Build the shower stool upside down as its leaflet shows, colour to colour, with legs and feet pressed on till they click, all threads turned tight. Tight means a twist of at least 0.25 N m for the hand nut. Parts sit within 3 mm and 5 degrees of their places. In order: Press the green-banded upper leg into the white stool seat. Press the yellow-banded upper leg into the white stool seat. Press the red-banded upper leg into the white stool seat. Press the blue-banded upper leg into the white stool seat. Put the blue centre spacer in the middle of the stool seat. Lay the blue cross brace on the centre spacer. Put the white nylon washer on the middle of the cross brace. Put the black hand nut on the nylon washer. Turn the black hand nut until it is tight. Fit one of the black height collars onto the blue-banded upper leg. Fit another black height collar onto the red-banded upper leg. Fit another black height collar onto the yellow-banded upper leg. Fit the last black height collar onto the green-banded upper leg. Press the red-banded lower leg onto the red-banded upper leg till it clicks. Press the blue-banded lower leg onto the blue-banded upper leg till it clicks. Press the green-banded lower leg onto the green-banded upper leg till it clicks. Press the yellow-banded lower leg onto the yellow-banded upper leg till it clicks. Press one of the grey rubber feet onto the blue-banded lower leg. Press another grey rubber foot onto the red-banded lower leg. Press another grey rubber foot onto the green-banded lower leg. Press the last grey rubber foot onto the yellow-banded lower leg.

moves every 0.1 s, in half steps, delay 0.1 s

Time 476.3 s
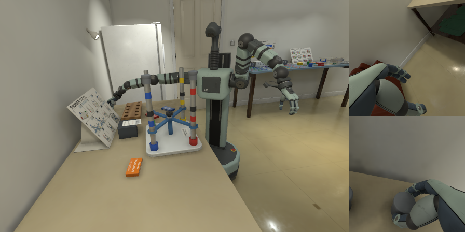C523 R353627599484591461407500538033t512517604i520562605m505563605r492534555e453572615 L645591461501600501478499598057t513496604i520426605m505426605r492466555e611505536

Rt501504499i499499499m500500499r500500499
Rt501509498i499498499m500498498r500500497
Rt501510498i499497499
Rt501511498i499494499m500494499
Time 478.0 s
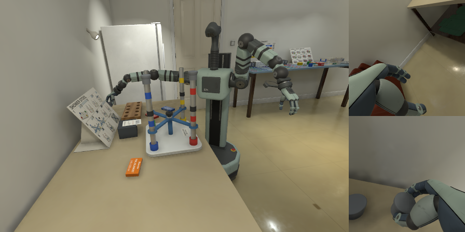C523 R358612594487591460405500532029t512519604i520560605m506561605r492535548e455561624 L645591461501600501478499598057t513496604i520426605m505426605r492466555e611505536

R574430437500474500500
R574430437500474500500
R572432438500474500500
R572432438501474497500
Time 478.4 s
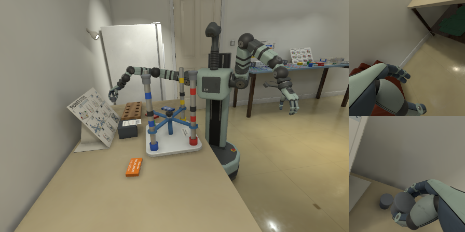C523 R373598581494591458401499514029t513519604i520560605m506561605r492536547e457559634 L645591461501600501478499598057t513496604i520426605m505426605r492466555e611505536

R574432437501474497500
R572430435499474498500
R572430435499474498500
R574432437499474498500
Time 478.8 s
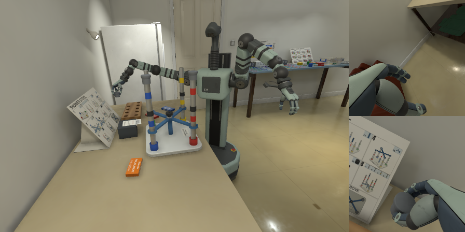C523 R388584568502591458400500495029t513519604i520560605m506561605r492536547e458553634 L645591461501600501478499598057t513496604i520426605m505426605r492466555e611505536

R572432438500474500500
R571432437500474500500
R571432437500474500500
R574432437499474498500
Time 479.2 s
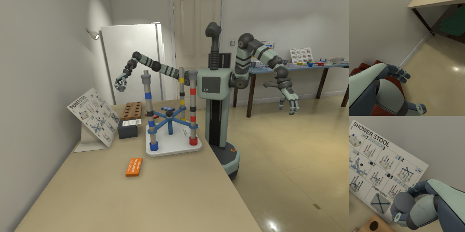C523 R403570555510591459403500477029t513519604i520560605m506561605r492536547e460545629 L645591461501600501478500598057t513496604i520426605m505426605r492466555e611505536

R572432438499476498500
R571432437500476500500
R572432435500474500500
R572432435500474500500
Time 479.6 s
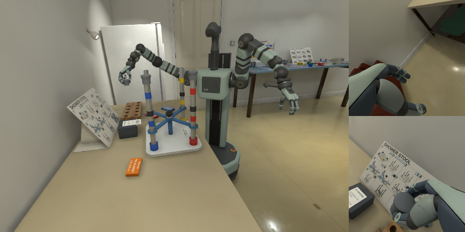C523 R417557542517591461408500460029t513519604i520560605m506561605r492536547e464535622 L645591461501600501478500598057t513496604i520426605m505426605r492466555e611505536

R572432438499474498500e540446447
R572432438500474500500e546444443
R572432438500474500500e549450436
R571434437499474498500e555456430
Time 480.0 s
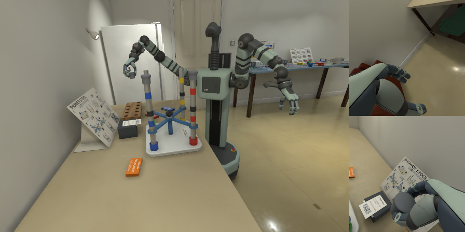C523 R432543529524591466418500443029t513519604i520560605m506561605r492536547e472523611 L645591461501600501478499598057t513496604i520426605m505426605r492466555e611505536

R571434437499476498500
R569434438500476500500
R571438437498474501500
R570446439498476501500
